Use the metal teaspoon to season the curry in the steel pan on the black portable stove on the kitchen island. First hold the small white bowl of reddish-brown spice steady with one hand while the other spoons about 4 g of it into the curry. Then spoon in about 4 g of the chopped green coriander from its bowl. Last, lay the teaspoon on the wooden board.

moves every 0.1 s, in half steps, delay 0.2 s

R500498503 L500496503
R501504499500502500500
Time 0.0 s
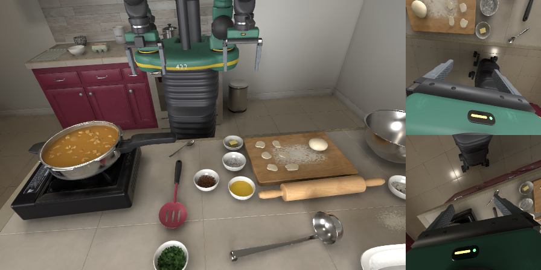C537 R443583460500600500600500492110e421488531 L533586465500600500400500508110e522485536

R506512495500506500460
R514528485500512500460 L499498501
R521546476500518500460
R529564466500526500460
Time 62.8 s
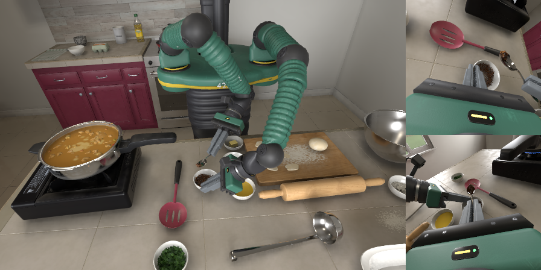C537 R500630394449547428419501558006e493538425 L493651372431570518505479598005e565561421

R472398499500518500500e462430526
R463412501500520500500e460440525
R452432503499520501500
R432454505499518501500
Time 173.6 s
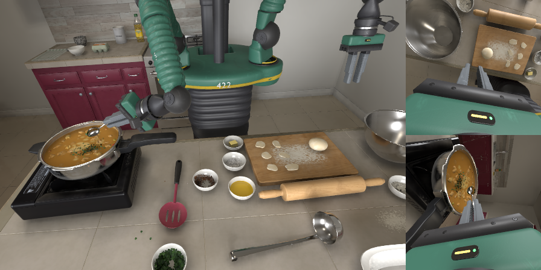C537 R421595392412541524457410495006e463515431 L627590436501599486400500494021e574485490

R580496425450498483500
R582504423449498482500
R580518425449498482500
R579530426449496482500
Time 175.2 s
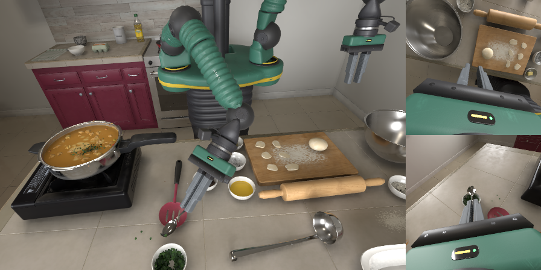C537 R484623331450566444422495563006e485533424 L627590436501599486400500494021e573485490

R465530497544462468500
R473522494531472478500
R486512496515486489500
R496502501504496496500
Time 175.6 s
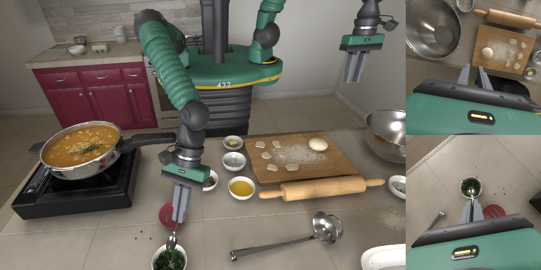C537 R479630330480589458408498540006e461533420 L627589436501599486400500494021e573485491

hold
hold
hold
hold
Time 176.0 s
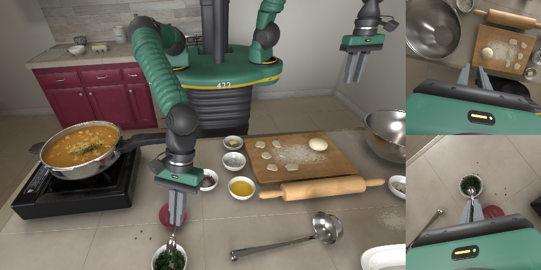C537 R477632329488592464406501534006e456537419 L627590436501599486400500494021e574485490

R499502499507500499500
R499506499513500496500
R500510497517500495500
R500512500516500494500
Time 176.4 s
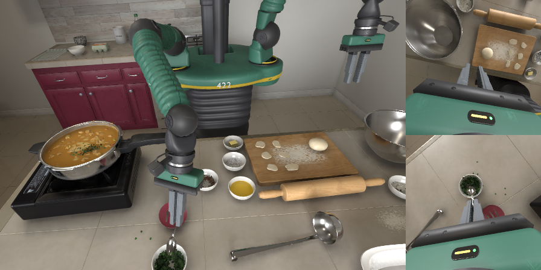C537 R477633329488594467406500534006e457538419 L627590436501599486400500494021e574485490

R500524503510500496500
R497534503
R500532503
R499520501497500500500
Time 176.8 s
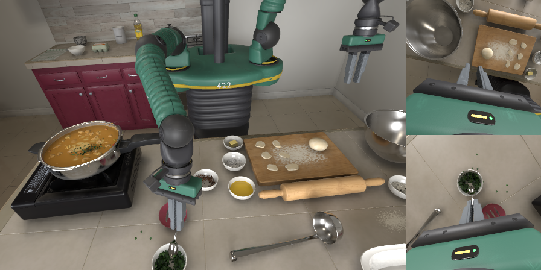C537 R477637328491597477406499534006e459548416 L627590436501599486400500494021e574485490

R497510497491500502500
R495506494486500505500
R493504493486500505500
R493504490486500505500
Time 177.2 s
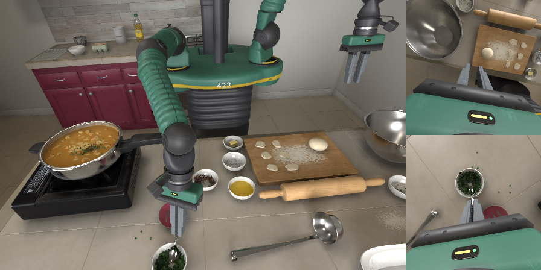C537 R477642327490596472406499534006e460551416 L627590436501599486400500494021e574485490

R493504490487500504500
R496504490487500504500
R495502491490500504500
R495500491494500503500
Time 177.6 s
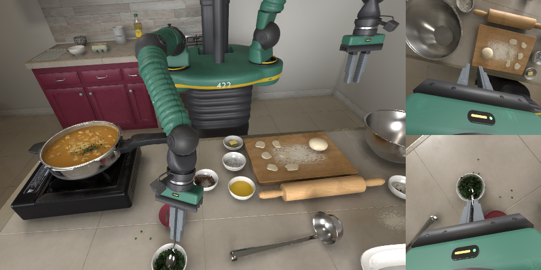C537 R476644325486592463406500534006e459548416 L627590436501599486400500494021e574485490

R495500491491500502500
R496502496487500504500
R497504500480500507500
R497506503475500509500
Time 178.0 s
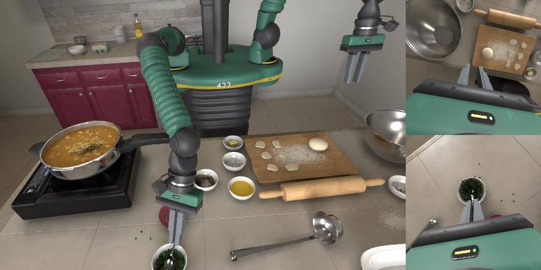C537 R475645322484589456406500534006e461547416 L627590436501599486400500494021e574485490

R498506504473500511500e546480507
R501506507471500513500
R502504511470500511500
R501500513468500510500
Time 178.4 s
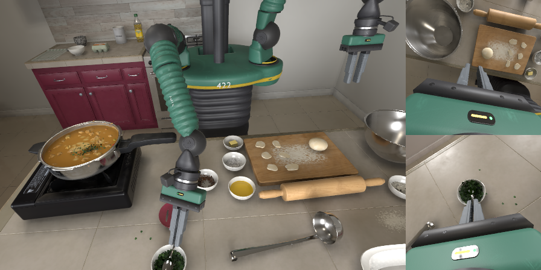C537 R475647323478578441406499534006e467542418 L627590436501599486400500494021e574485490

R501496513468502510500
R501494510468502510500
R502486509471500510500
R504482507473498509500
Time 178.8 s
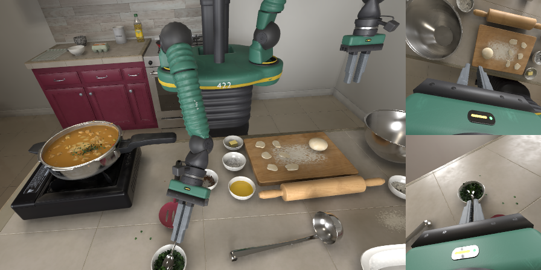C537 R476648325473563427406499534006e478542419 L627590436501599486400500494021e574485490

R501480507473500509500
R501484507473500509500
R498484504481500506500
R497486503491500502500
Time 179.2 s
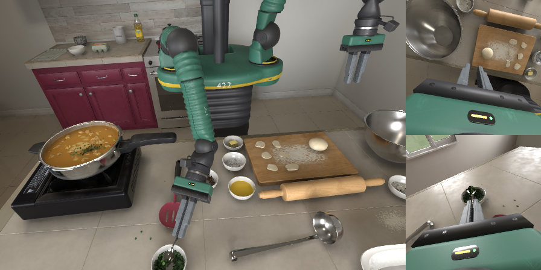C537 R477644326470542415406500533006e482546419 L627590436501599486400500494021e574485490

hold
hold
hold
hold
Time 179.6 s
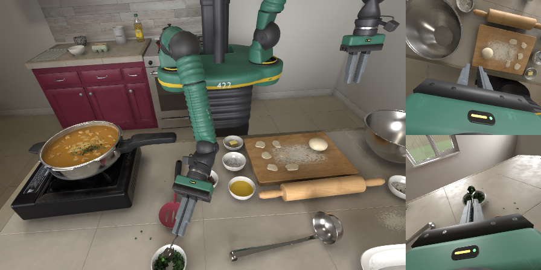C537 R477643326469536412406500533006e484548419 L627590436501599486400500494021e574485490

R494488508500504500500
R486478515500506500500
R479464524500510500500
R469450534499516501500
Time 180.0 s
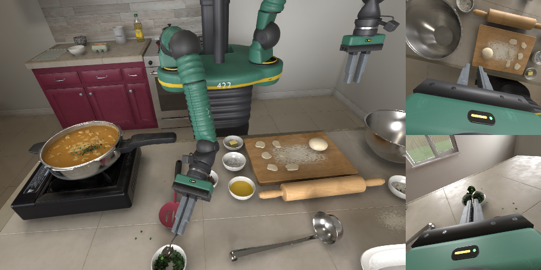C537 R476641327468536413406500535006e484547419 L627590436501599486400500494021e574485490

R460436542500520500500
R455428546500524500500
R452424549500526500500e488436522
R452422549499526501500
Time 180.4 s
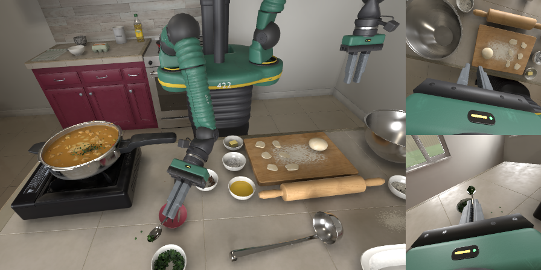C537 R471632333460536416410500543006e484537422 L627590436501599486400500494021e574485490

R451424547500524500500
R451426547500524500500
R448428547500526500500
R447432548500526500500
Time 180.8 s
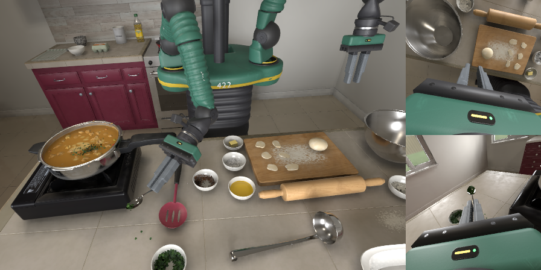C537 R460615345444536425420500560006e481522428 L627590436501599486400500494021e574485490

R441444551500526500500
R436460555500526503500
R432478559500526503500
R429488562500524500500
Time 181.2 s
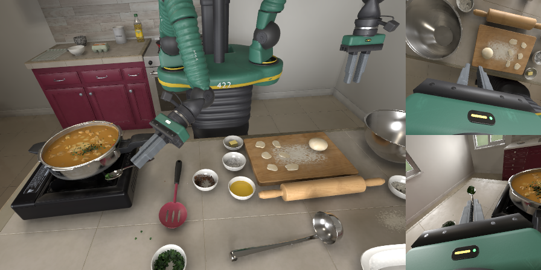C537 R449602355432536437432500573006e478511435 L627590436501599486400500494021e574485490

R426496561500524500500
R426498561500526500500e476494503
R426498561500526500500
R426498561500524500500
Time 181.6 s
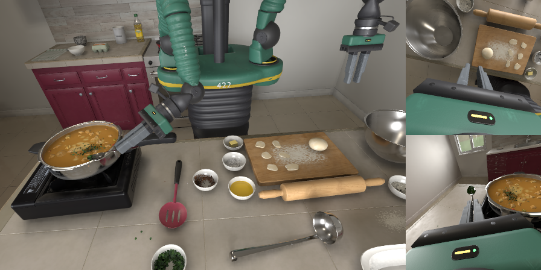C537 R434600368421536450446500584006e475507438 L627590436501599486400500494021e574485490

R425500563500524500500
R426498561500524500500
R429498556504522499500
R434498552511520501500
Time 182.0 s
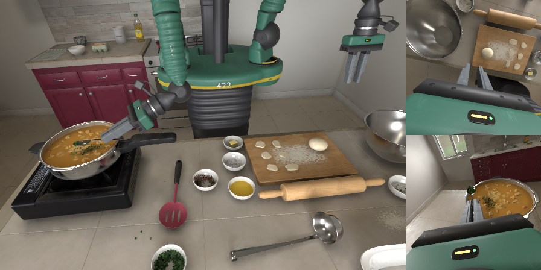C537 R418600381414536465462500593006e470506439 L627590436501599486400500494021e574485490

R448496544524516500500
R462494532538512498500
R478492517555506496500
R491490508568502495500
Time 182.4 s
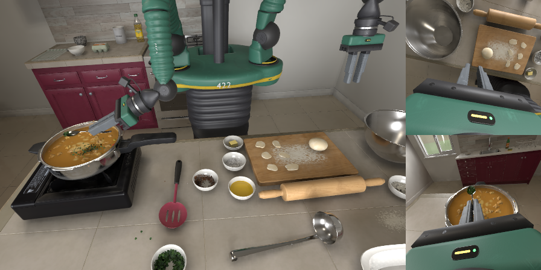C537 R406600391410540482475487596006e466504440 L627590436501599486400500494021e574485490

R497488503575498494500e480516483
R496488498577494493500e477524475
R496490498577490493500e483528472
R497488500575486494500
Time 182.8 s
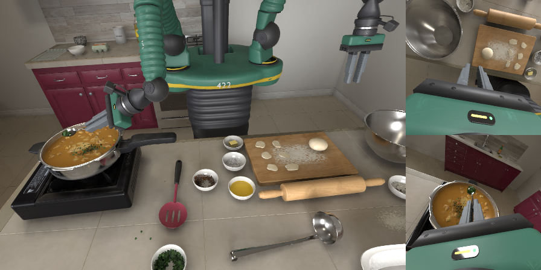C537 R404598392412547505474443578006e462505439 L627590436501599486400500494021e574485490

R497486500575482494500
R497486500574480492500
R496488498564480493500
R496490498554484494500
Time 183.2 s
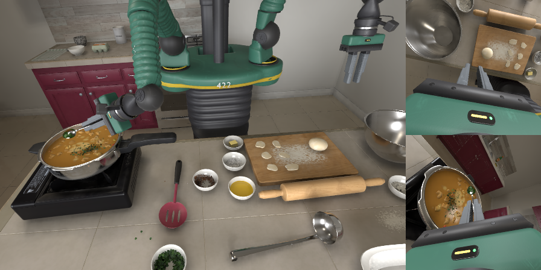C537 R403596391413544522464412532006e459511433 L627590436501599486400500494021e574485490

R497492500540488496500
R497494500526492498500
R499496501513496499500
hold
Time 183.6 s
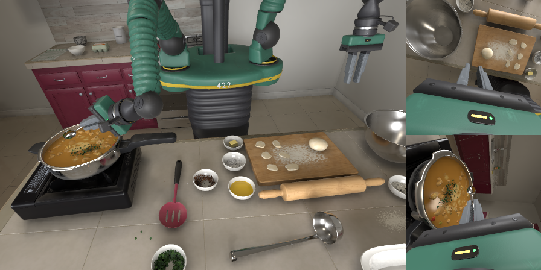C537 R403595391412538528459409494006e459516430 L627590436501599486400500494021e574485490

hold
hold
hold
hold
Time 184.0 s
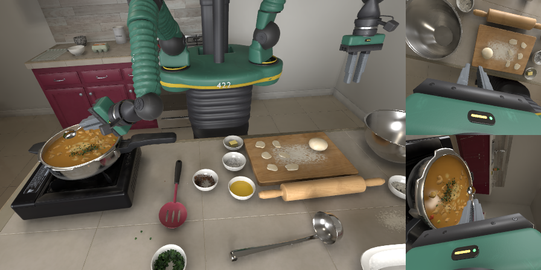C537 R403595391412537528459409491006e459517429 L627590436501599486400500494021e574485490

R500496503
hold
hold
hold
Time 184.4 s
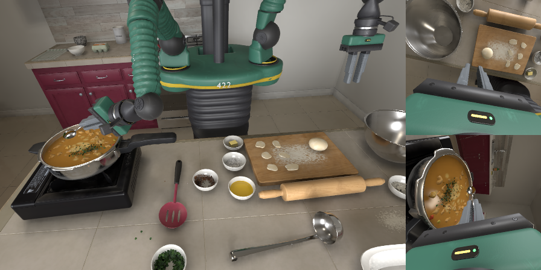C537 R403595391412537528459409491006e459517429 L627590436501599486400500494021e574485490

hold
hold
hold
hold
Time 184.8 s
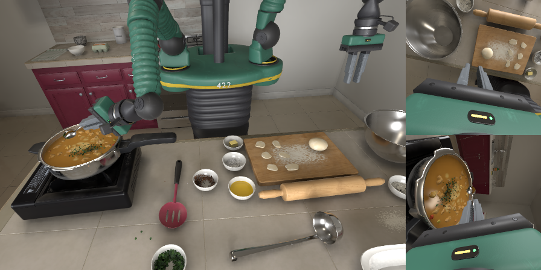C537 R403595391412537528459409491006e459517429 L627590436501599486400500494021e574485490

hold
hold
hold
hold
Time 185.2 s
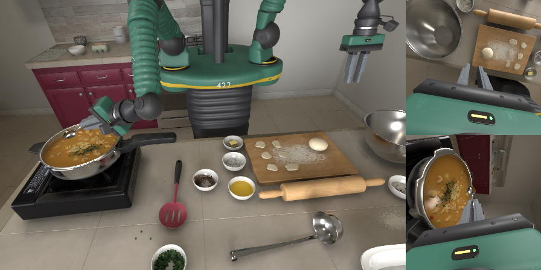C537 R403595391412537528459409491006e459517429 L627590436501599486400500494021e574485490

R516496491492500497500
R535494476483498493500
R560494459472498490500
R581494446461500487500
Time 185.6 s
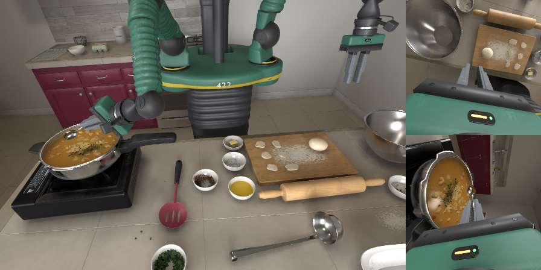C537 R405594389412540526458410495006e459516430 L627590436501599486400500494021e574485490

R591494440456500484500
R592500438454498485500e519492507
R591512437454498485500
R587522438454498485500
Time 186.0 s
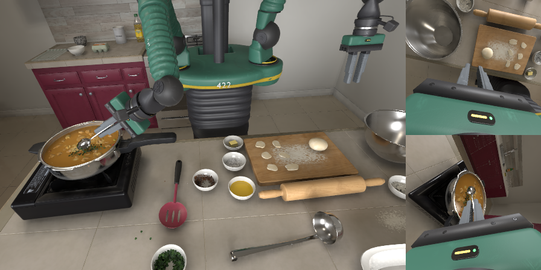C537 R423594377417554512449416520006e464513432 L627590436501599486400500494021e574485490

R590532438454498482500
R590536438454498482500
R590538438454498485500
R588538437454496485500
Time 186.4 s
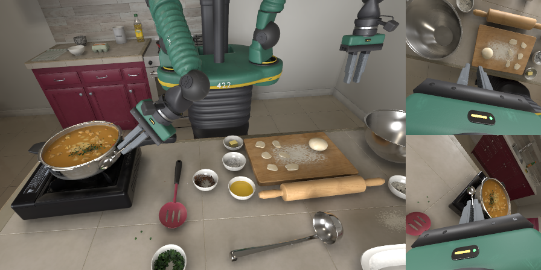C537 R443600362424564491440434545006e469514431 L627590436501599486400500494021e574485490

R588540434453496483500
R588542434453496483500
R590542432453496483500
R590542432456496484500
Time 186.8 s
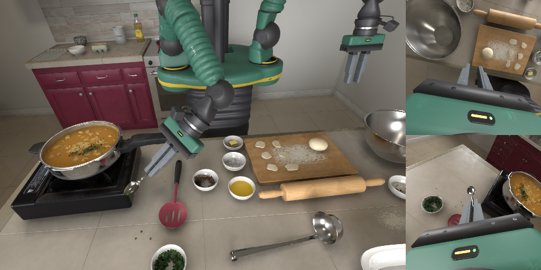C537 R462609348431565468433461563006e478520429 L627590436501599486400500494021e574485490

R583544436461494481500e538558482
R568544444473490479500e519548485
R534544466500478473500e475510487
R499542487526468469500
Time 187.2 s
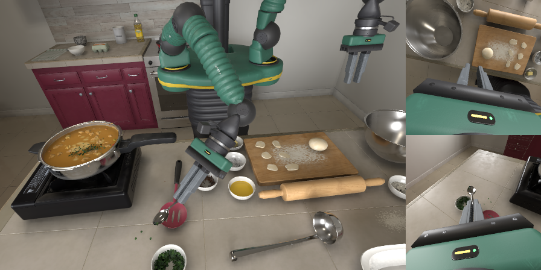C537 R482619334441561447428490569006e488531425 L627590436501599486400500494021e574485490

R473540497546460464500
R463536498551456464500
R465528494543462470500
R473520494529474479500
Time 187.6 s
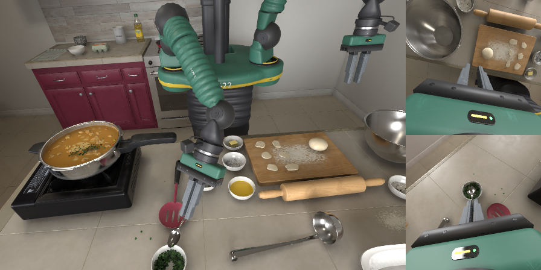C537 R482628330469583453413495549006e476531422 L627590436501599486400500494021e573485491

R485510498515486489500
hold
hold
hold
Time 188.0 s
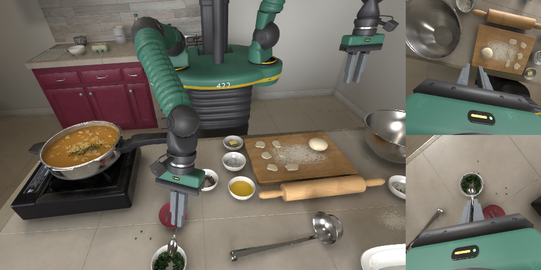C537 R478633329488593465406500533006e459537419 L626590436501599486400500494021e573485490

hold
hold
hold
hold
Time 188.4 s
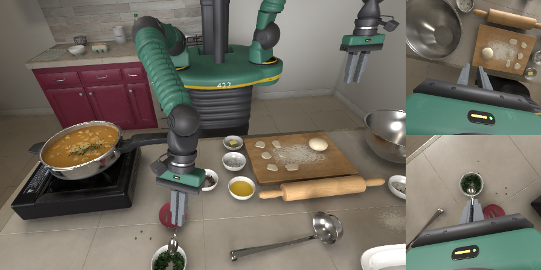C537 R478632329488593465406500533006e459537419 L627590436501599486400500494021e574485490

hold
hold
Re486514496
Re476522495
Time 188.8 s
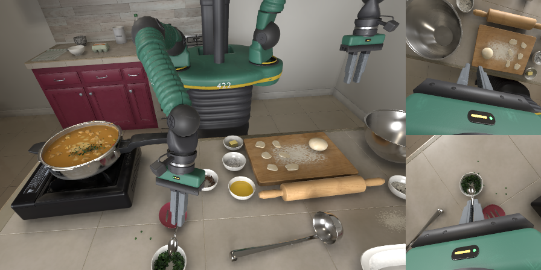C537 R478633329488593465406500533006e459537419 L627590436501599486400500494021e573485490

R496498501e473522497
R496498501500502497500e476522497
R501500499496510487500e475518499
R506502495493522474500
